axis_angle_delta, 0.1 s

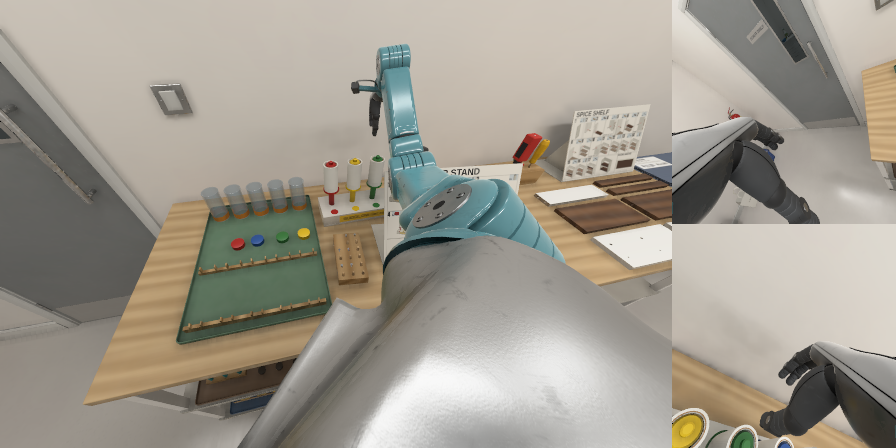R 364 -766 312, 0 -3 -100, 48 -88 3, 53, tips 15 13 124, 21 81 126, 4 81 125. L 458 334 529, 0 0 -100, -100 0 0, 96, tips 15 12 123, 21 -106 124, 4 -106 125. Base. Head -58 46. Camera 78 -69 617, 37 -59 -72, -85 -53 0

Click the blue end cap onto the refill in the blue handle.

right position: 4.6 2.9 -1.7; rotation: 0.01 -0.02 1.00 1.0; gripper: 5.3; thumb: 0.0 0.0 0.0; index: 0.0 0.0 0.0; middle: 0.0 0.0 0.0
left position: 0.0 0.0 0.0
